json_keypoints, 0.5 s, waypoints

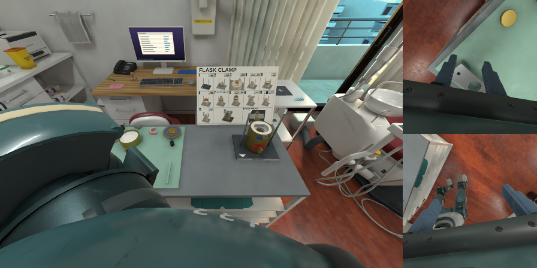R 373 -303 476, 0 0 -100, 0 -100 0, 110. L -84 777 96, 0 0 -100, 97 -23 0, 46. Base. Head 42 45. Camera 90 54 540, 53 47 -71, 67 -74 0
{"right": {"points": [373.0, -303.2, 595.8, 373.1, -238.3, 475.8, 373.0, -368.3, 475.8]}, "left": {"points": [-84.3, 777.0, 216.4, -52.1, 769.7, 96.3, -116.8, 785.3, 96.5]}, "base": [0.0, 0.0, 0.000], "head": [0.735, 0.785]}

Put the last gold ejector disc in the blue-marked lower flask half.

{"right": {"points": [372.8, -303.1, 595.6, 372.9, -238.1, 475.6, 372.8, -368.1, 475.7]}, "left": {"points": [-84.4, 777.0, 216.4, -52.2, 769.7, 96.4, -116.8, 785.2, 96.5]}, "base": [-38.2, 38.9, -0.116]}
